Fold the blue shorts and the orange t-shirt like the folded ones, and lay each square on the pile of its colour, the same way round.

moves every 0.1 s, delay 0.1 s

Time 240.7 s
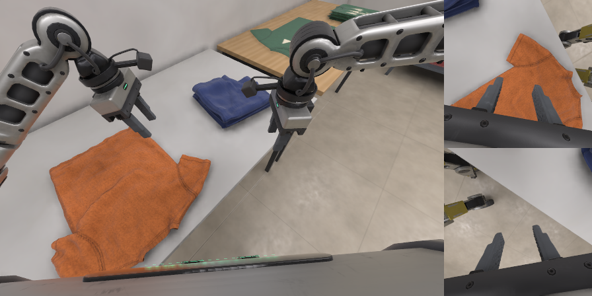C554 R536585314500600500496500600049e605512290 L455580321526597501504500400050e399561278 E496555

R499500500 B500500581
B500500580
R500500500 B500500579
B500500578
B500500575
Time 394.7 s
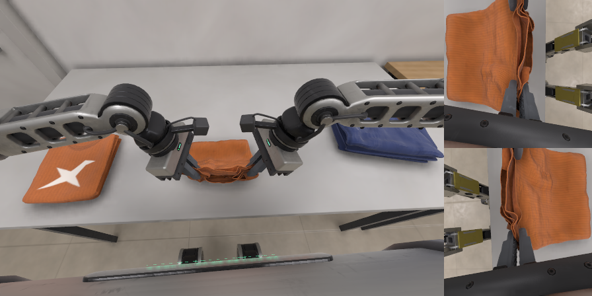C554 R519593296463593493480499598006e610535287 L487593294538593495484501401006e396548280 E496555

R500481506498502500500e499487502 L499482506497498500500
R500482506498502500500 L499482506497498500500
R500482505497501500500 L500482506497498500500
R500482506497501499500 L500481507498498500500
R500482507498502500500 L499482507498498500500
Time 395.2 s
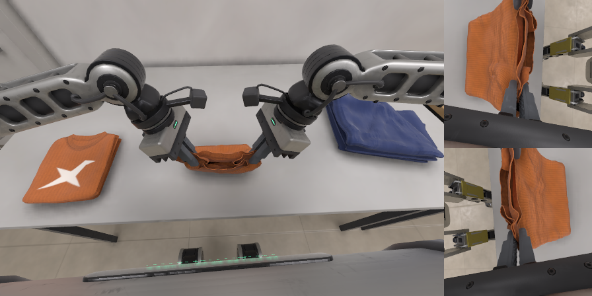C554 R519583299462592490484504599006e610530288 L486583298538592491488496401006e397544283 E496555

R500482507498502500500 L499482507
R500482508 L500482508498499500500
R500482508499501500500 L500482509498498500500
R500483509498502500500 L500483508
R500483508 L500482507499499500500
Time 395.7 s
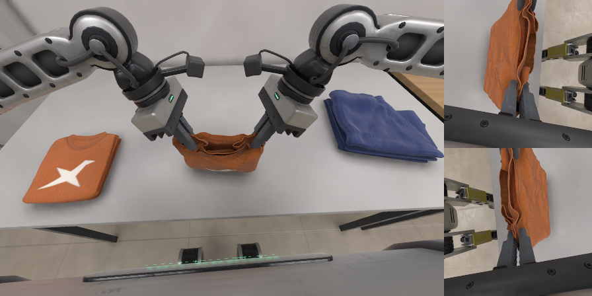C554 R519572303462592487487508599006e609526289 L486572302539592489491492401006e399538286 E496555

R500482507499501500500 L499482508498498499500
R500482506499502500500 L499482507
R500482505498502500500 L500482505499499500500e501488503
R500481504 L500481504498498500500
R500481503499501500500 L500481503
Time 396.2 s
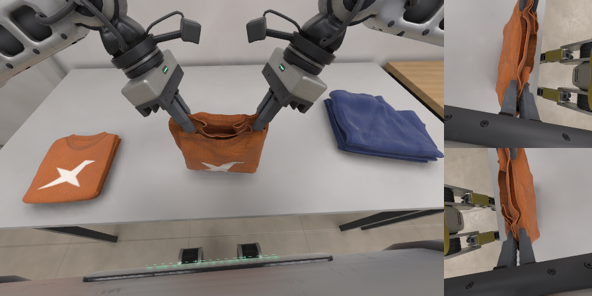C554 R519562306461591486490511599006e608523290 L486563306540591488493490401006e400534288 E496555

R500481503499501500500 L500481503499499500500
R500481503499501500500 L499481502499499501500
R500482502499502500500e498489500 L499482502499499500500
R500484501 L500483502499499500500
R500486501499501499500 L500486501
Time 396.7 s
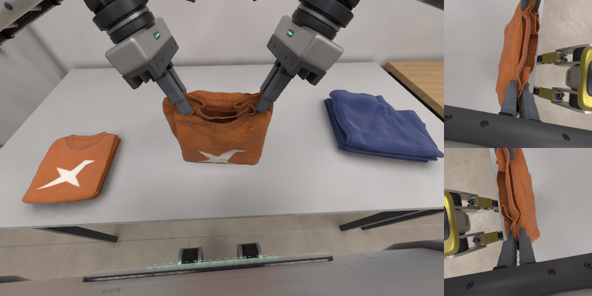C554 R519551308460591485492512599006e606517291 L486551307540591487496487401006e402528290 E496555

R501489501 L500489501499499500500
R500493500499500500500 L500493500
R500496500 L500495500
hold
R500499500
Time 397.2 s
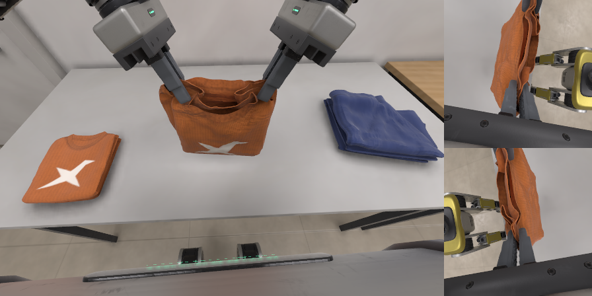C554 R519546308461591484493514599006e605516291 L486546308540590486497486401006e403526290 E496555

hold
hold
hold
hold
hold
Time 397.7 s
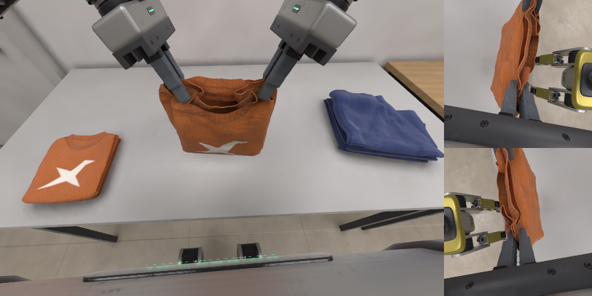C554 R519546308461591484493514599006e605515291 L486546308540590486497486401006e403526290 E496555

hold
hold
hold
B500500502
B500500508
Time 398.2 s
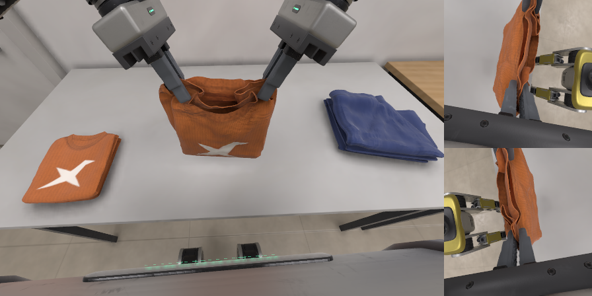C554 R519546308461591484493514599006e605515291 L486546308540590486497486401006e403526290 E496555

B500500515
B500500522
L499500500 B500500528
B500500534
B500500541
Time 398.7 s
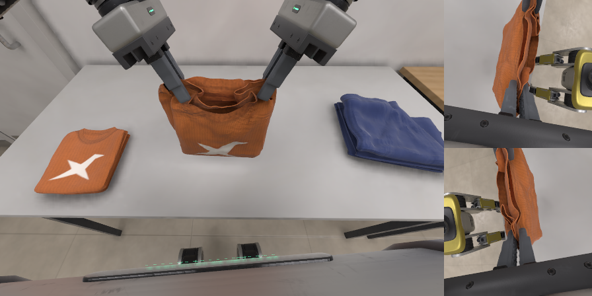C554 R519546308461591484493514599006e604515293 L486546308540590486497486401006e402526289 E496555

B500500547
B500500553
R500500500 B500500558
L499500500 B500500562
R499500500 L499500500500499500500 B500500566
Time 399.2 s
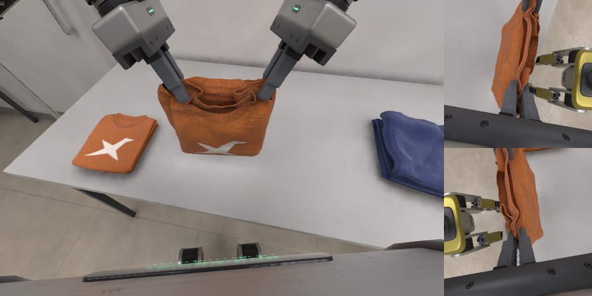C554 R519546308461591484493514599006e603515294 L486547308540590486497486401006e401526287 E496555

B500500571
B500500574
B500500577
B500500579
L499499499 B500500581
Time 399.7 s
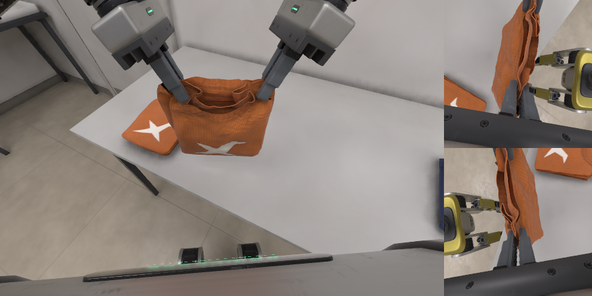C554 R518546308461591484493514599006e605515291 L486547308541590487498486401006e402526290 E496555

B500500582
B500500583
L500500500 B500500582
B500500581
B500500581
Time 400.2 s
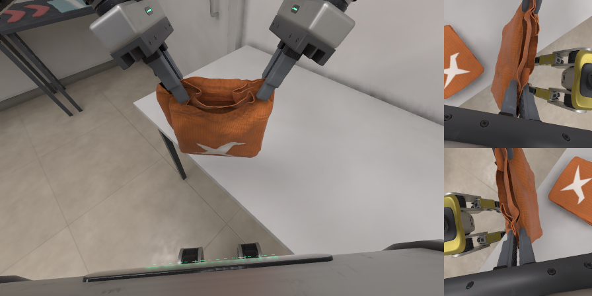C554 R518546308461591484493514599006e603515295 L486546307541590487498486401006e400526287 E496555

L500500500500500501500 B500500579
B500500576
B500500573
B500500570
B500500566
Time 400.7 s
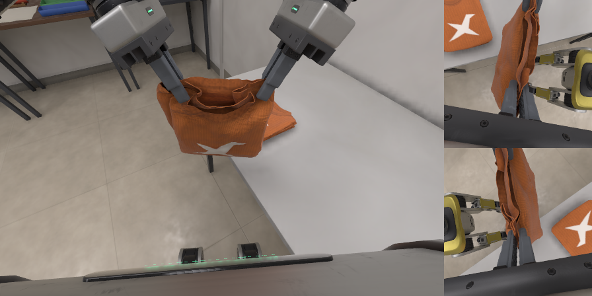C554 R518546308461591484493514599006e605515291 L486546307540591487498486401006e403526290 E496555

B500500562
B500500557
R501500500 B500500552
B500500546
B500500540
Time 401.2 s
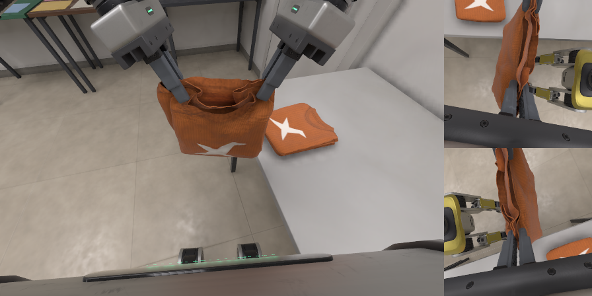C554 R519546308461591484493514599006e605515291 L486546307540591487498486401006e403526290 E496555

L501500500 B500500534
B500500527
B500500520
R501500500 B500500513
B500500507
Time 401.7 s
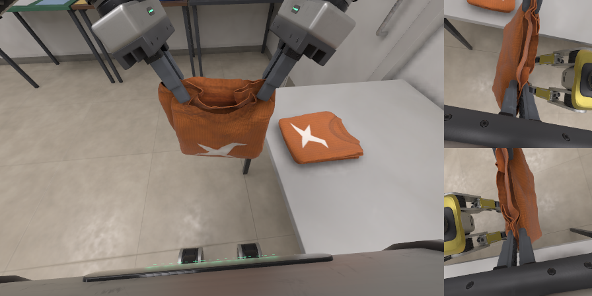C554 R519546308461591484493514599006e605515291 L486546307540591487498486401006e403526290 E496555

B503500502
B510500500
B520500499
B530500500
B539500500
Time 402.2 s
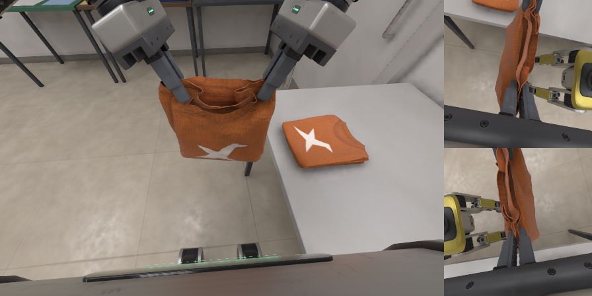C554 R519546308461591484493514599006e605516294 L486546307540591487498487401006e403526292 E496555

B547500500
L500500501 B554500500
B559500500
B563500499
B565500499
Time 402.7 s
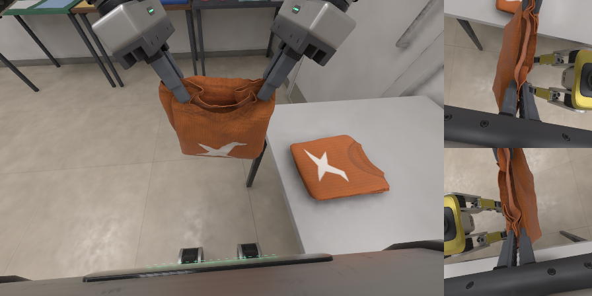C554 R519546308461591484493514599006e605516291 L486546307540591487498486401006e403526290 E496555

B566500500
B566500500
L500500500 B564500500
B560500500
B555500500
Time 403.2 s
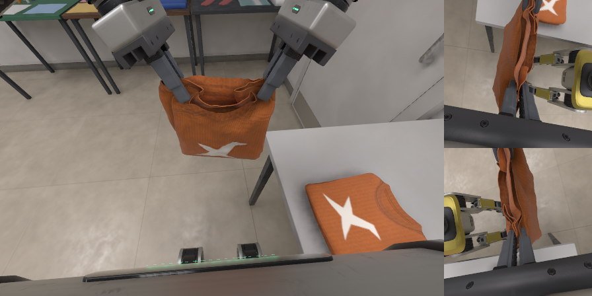C554 R519547308461591484493514599006e605515294 L486546307540591486498486401006e403526293 E496555

B549500499
B541500499
B532500500
B523500500
B514500500
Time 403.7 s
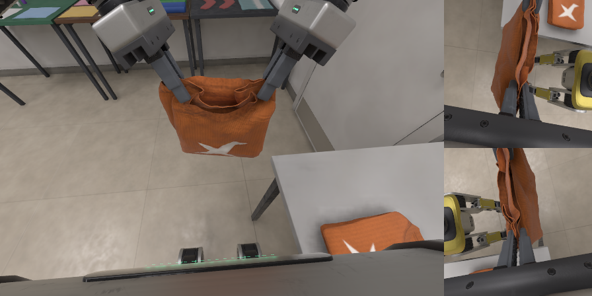C554 R519547308461591484493514599006e605515291 L486547307540591486498486401006e403526290 E496555

B505500499
B500500496
B499500489
B500500481
B500500474
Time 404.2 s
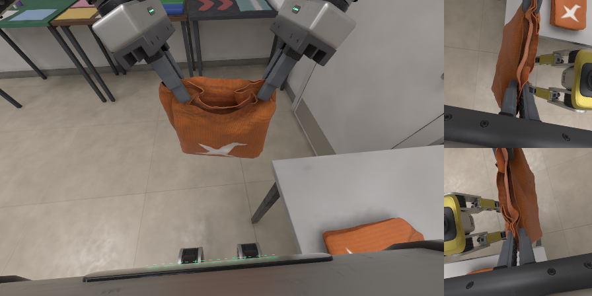C554 R519546308461591484493514599006e605516292 L486546307540591487498486401006e403526290 E496555

R501500500 B500500467
B501500461
L501500500500501500500 B501500455
R501500500 B500500449
B500500443
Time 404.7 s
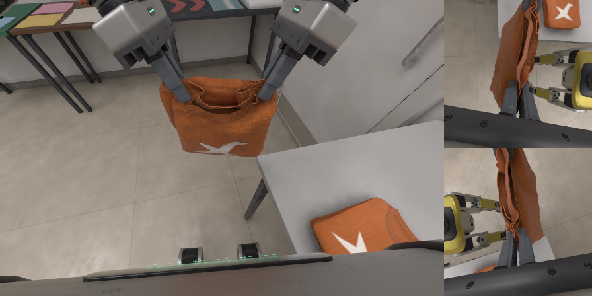C554 R519546308461591484493514599006e605516291 L486546308540591486497486401006e403526290 E496555

B500500439
B500500434
B500500430
B500500427
B500500424
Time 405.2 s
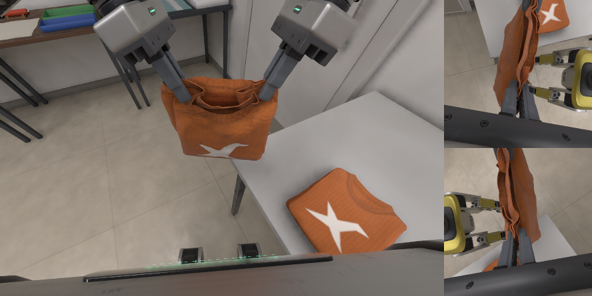C554 R519546308461591484493514599006e606516291 L486547307540591486497486401006e403526290 E496555

B500500421
R501500500500501500500 B500500419
B500500418
B500500418
B500500418
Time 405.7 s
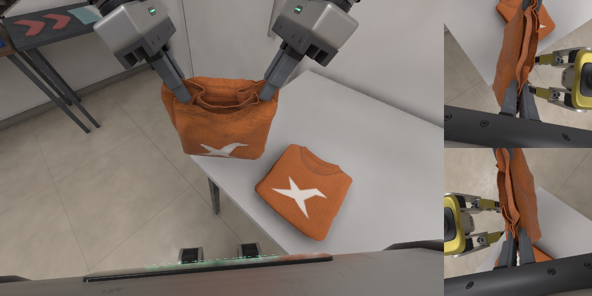C554 R519546308460590485494514599006e608516287 L486546307540591486497486401006e406526293 E496555

B500500419
B500500420
B500500422
B500500425
B500500429
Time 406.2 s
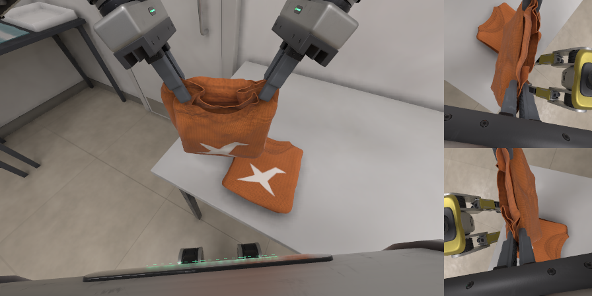C554 R519546308460590485494514599006e608516288 L486546307540591486497486401006e405526293 E496555

B500500432
B500500436
B500500441
B500500446
B500500452
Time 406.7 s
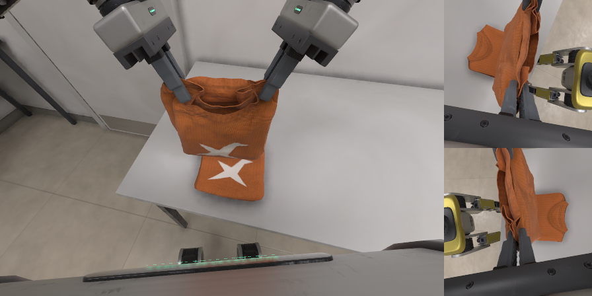C554 R519546308460590485494514599006e607516289 L486546307540591486497486401006e405526292 E496555

R499500500 B500500458
B500500464
B500500470
B500500477
B500500485
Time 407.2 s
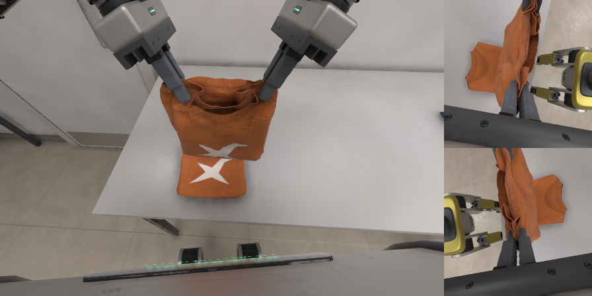C554 R519547308460590485494514599006e606516290 L486546307540591486497486401006e404526291 E496555

R499499500500499500500 L499500500 B500500492
hold
R500500500
hold
hold
R500500500
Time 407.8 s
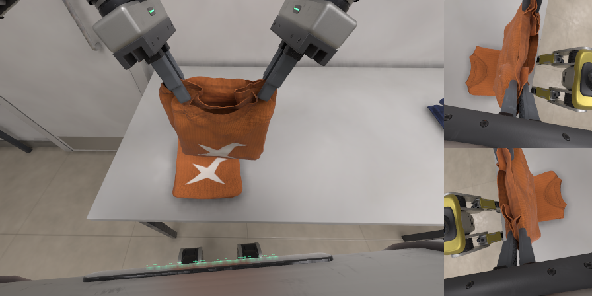C554 R519546308460590484493514599006e605516291 L486547307540591486497486401006e403526290 E496555

hold
R499500499 L499500499
R497500497 L497500497
R494500494499500500500 L494500494499499500500
R490500491499501500500 L490500491
R488501488498501500500 L488501488498499500500
R488501487498501500500 L487501486498498500500
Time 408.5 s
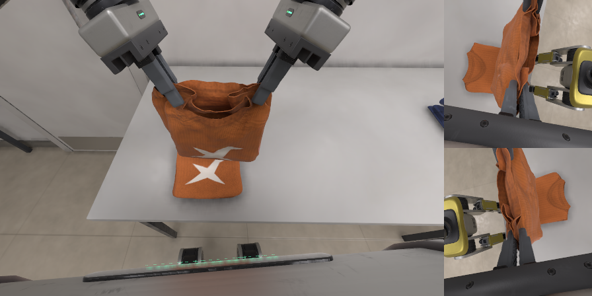C554 R515547304460590483493516599006e603515293 L482547304540590485498485401006e399526287 E496555

R488502487498501500500 L488501485498498500500
R489502486498501500500 L490502485498498500500
R491502486 L491503486498498500500
R494503486498501500500 L493503486497498500500
R495503486498501500500 L495503485
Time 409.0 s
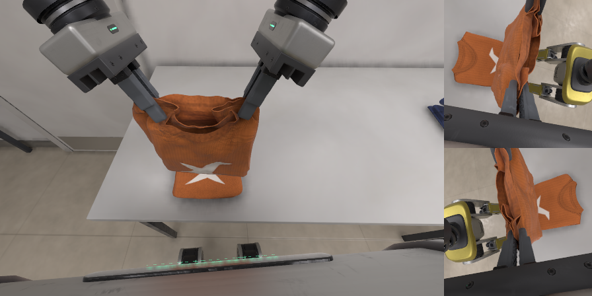C554 R510548297460590481495519598006e601514295 L477548296541590484502482402006e393528282 E496555

R497504486498501499500 L497503486498499500500
R499505486498500499500 L498504486497499500500
R500506486497500499500 L499506486497500501500
R500508486497500499500 L500508486497500501500
R501510486497500499500 L500510486497500501500
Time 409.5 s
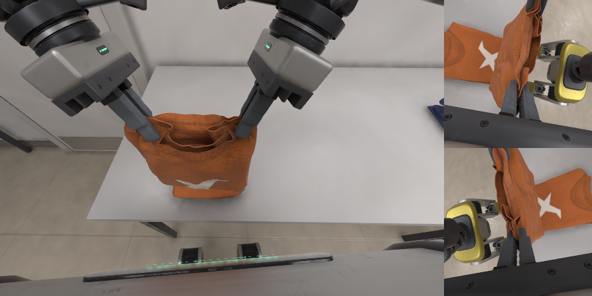C554 R508551289461589477496524597006e600515295 L476551288541589480504476403006e390529278 E496555

R501510487497500500500 L500511487
R501510489498500500500 L501511488498500500500
R501509491498499499500 L502508490497500500500
R501506494 L501505494
R501503496 L500503497
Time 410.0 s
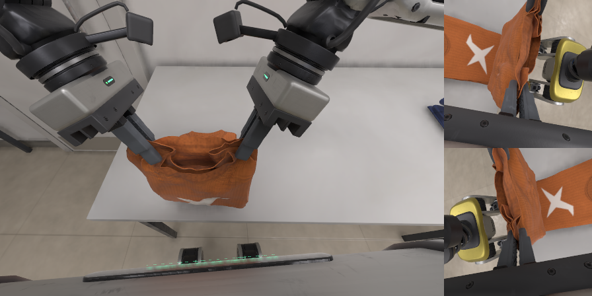C554 R509556284462589473496527596006e601517295 L477556282540588477504473404006e389531277 E496555

hold
hold
L500500500
hold
hold
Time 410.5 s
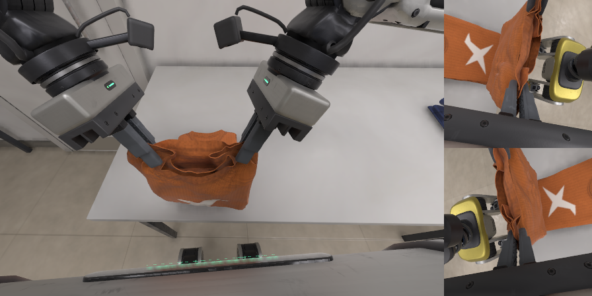C554 R509556283462589473496527596006e601518295 L476556282540588477504473404006e389532277 E496555

hold
hold
hold
hold
R500501501 L500501500
R500502501 L500502501
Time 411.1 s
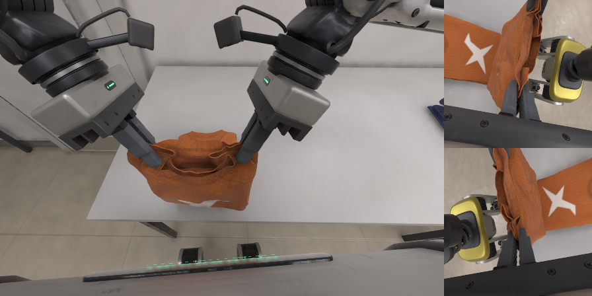C554 R509556283462589473496527596006e601518295 L477556282540588477504473404006e389532277 E496555

R500504502499501500500e501499499 L500504502499500500500
R500506503 L499506503
R500507504499500500500 L499508504499500500500
R500509506498500500500 L499508506498500500500
R500509510 L500508509
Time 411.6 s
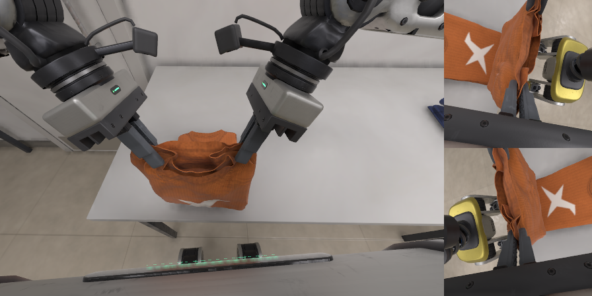C554 R509559285462588472496529596006e601519295 L476560283540588475504471404006e389534277 E496555

R500508512499501500500 L500508512498500501500
R499507514498501500500 L499508514498499501500
R499507516498501500500 L499507516498499500500
R500507515498501500500 L499507516
R500507515498501500500 L499507515498499500500
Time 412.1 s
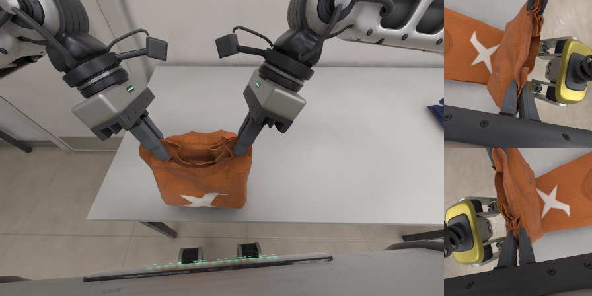C554 R509563291461587469498532595006e601522296 L476563290540587472505468406006e390536278 E496555

R499507515498501499500 L499507514498499500500
R499508515498500499500 L499508515498500500500
R499508514498500500500 L499508515498500500500
R500508514497501500500 L499508515497499500500
R500508514497501500500 L499508514497499500500e504501504
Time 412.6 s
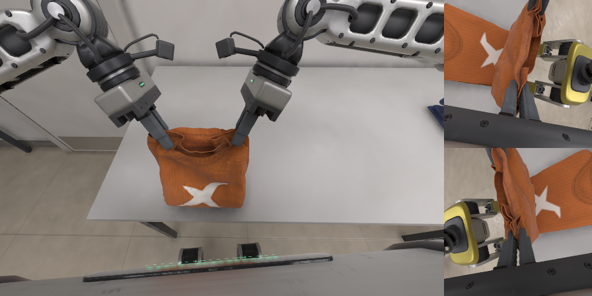C554 R508568299461586466499536593006e598525298 L476568298541586469506464407006e393539280 E496555

R499508515498501500500 L499508514498499500500e504501504
R499509514498501500500 L499508514498500500500e506503505
R499510513498500500500 L499509513497500500500e506504505
R500510513498500500500 L500510513e505504504
R500509513498501500500 L500510513498499499500e506505504
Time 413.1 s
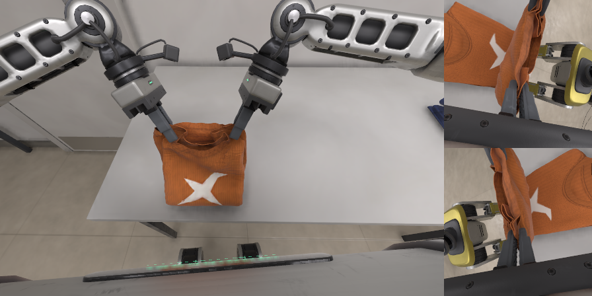C554 R508573307461584462500541591006e596529300 L475572306541584465507459409006e396540283 E496555

R499510513498501500500 L500510513498499499500e506504504
R499511513498500500500 L499511513498499500500
R499511513498500500500 L499511513498500500500
R500511513498501499500 L499511512498500500500
R500512512498501499500 L499512512498499500500
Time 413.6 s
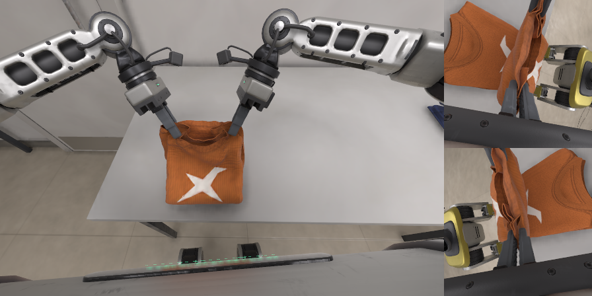C554 R507579315460582459500545589006e591533302 L475579314542582462507455411006e400543286 E496555

R500512511498501500500 L499512512497499500500
R499512511497500500500 L499512511
R499512511497500500500 L500512511498500500500
R500513511498501500500 L499512510497500500500
R500513510498501500500 L499513510
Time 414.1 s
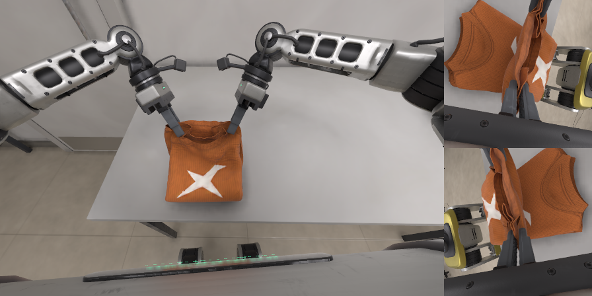C554 R507586321460580455501550587006e587537304 L475586320543580458508451413006e405546289 E496555

R499512510498500499500 L500513510498499501500
R499512509498500499500 L500513509497499501500
R500512508498500499500 L499511508
R500511506498500500500 L499510506499500500500
R500508505 L499508505499500500500
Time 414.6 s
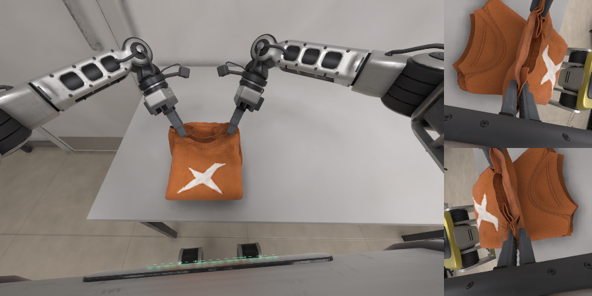C554 R507593327461578452502553585006e581540305 L475593325543579455509447416006e409548291 E496555

R500506504499501499500 L500507504499500500500
R500504503 L500504503499500500500
R500503501 L500503501
L500501500
hold
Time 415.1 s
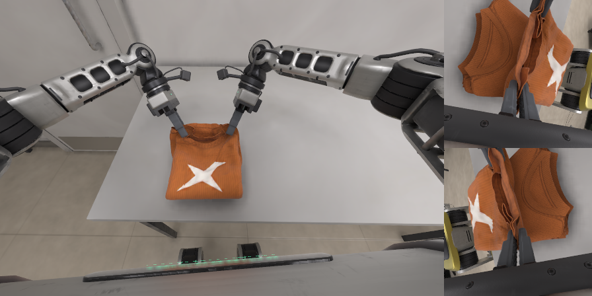C554 R507595328461578451503554584006e580541306 L475596326543578454509446417006e411549292 E496555

hold
hold
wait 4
R500501502499500500500 L500501502499500500500
R500502503 L500502503
R500503504498500501500 L500503504499499500500
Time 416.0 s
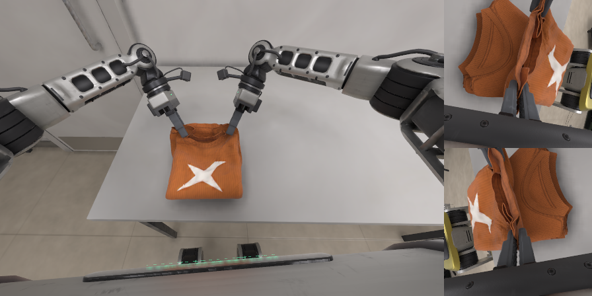C554 R507596329461578450503555583006e579542306 L475596327543577453509445417006e412549292 E496555

R500504505 L500504505498499500500
R501505506498500500500 L500505507
R501506506 L501505507498499500500
R500506506498500500500 L501505506498499500500
R500506506498500500500 L500505506498499500500
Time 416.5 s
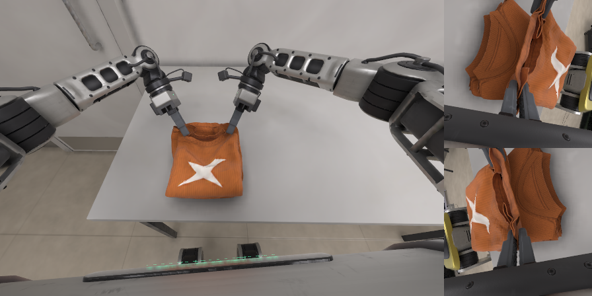C554 R507599332460575448503558581006e575544307 L475598330544576452511442419006e417550294 E496555

R500505506498500500500 L500505506498500500500
R500505506498500499500 L500506506498501501500
R500506506498500499500 L500506506498501501500
R500506505498500499500 L499506506498500501500
R500505504 L499504504
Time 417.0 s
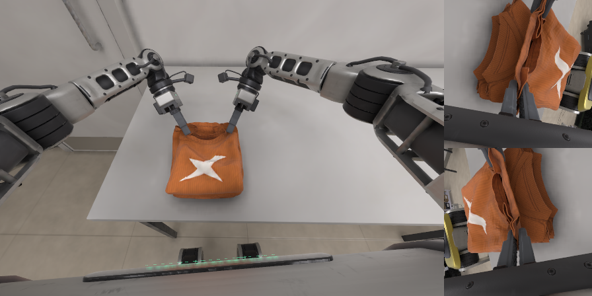C554 R507601335461574445503561579006e570545307 L475601333543574448510439421006e422550296 E496555

R500503502499499500500 L500503502499500500500
R500501501
hold
hold
R500500500
hold
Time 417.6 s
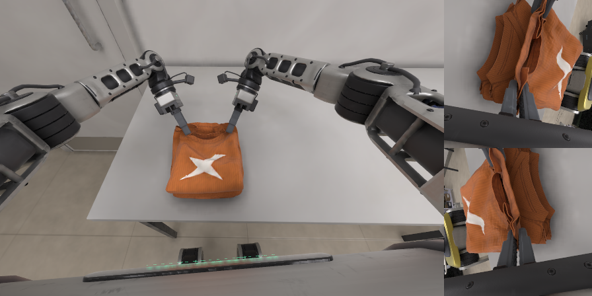C554 R507602336461573444503562578006e566546308 L475602334543573448511438422006e425550297 E496555

R500500500500500500518 L500500500500500500518
hold
hold
hold
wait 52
L500500501
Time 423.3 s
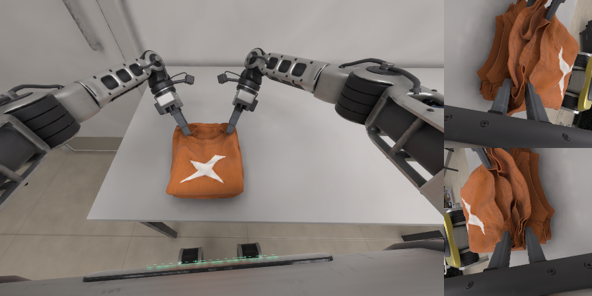C554 R507602336461573444503562578024e566546308 L475602334543573448511438422024e425550297 E496555

R500500501
R500500502501500500500 L500500502501500500500
R500499503502500499503 L499499503502501500503
R501499505502500499500 L499498505502501500500
R501498506502501500500 L499498506502500501500
